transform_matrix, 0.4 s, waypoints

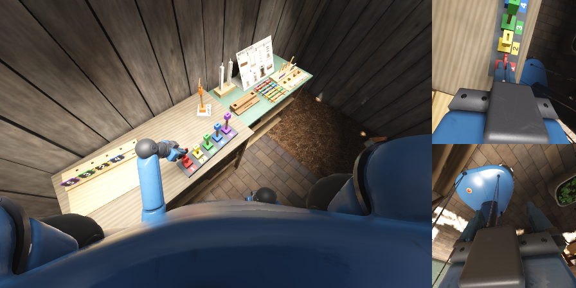R 150 -204 856, 1 0 -100, 0 -100 0, 94. L 428 119 989, 30 -39 -87, -80 -60 -1, 4. Base. Camera 94 -9 1648, 47 -7 -88, -14 -99 0
right matrix: 1.000 -0.001 0.005 0.150 -0.001 -1.000 0.001 -0.204 0.005 -0.001 -1.000 0.856; gripper: 0.094
left matrix: 0.520 -0.798 0.303 0.428 -0.694 -0.602 -0.394 0.119 0.497 -0.005 -0.867 0.989; gripper: 0.004
base: 0.000 0.000 0.000

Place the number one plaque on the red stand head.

left matrix: 0.520 -0.799 0.303 0.428 -0.694 -0.602 -0.394 0.119 0.497 -0.005 -0.867 0.982; gripper: 0.000
